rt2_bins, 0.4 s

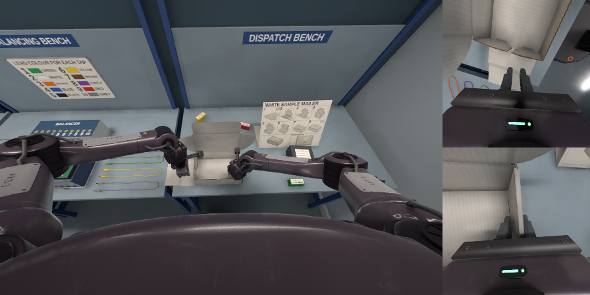R 461 -123 32, 45 -22 -87, 0 -97 24, 25. L 425 161 111, 14 2 -99, -97 -18 -14, 16. Base. Camera 123 -2 792, 53 -2 -85, -3 -100 0

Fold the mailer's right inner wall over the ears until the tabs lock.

0 128 128 118 128 129 127 176 120 163 131 126 135 186 219 128 128 128
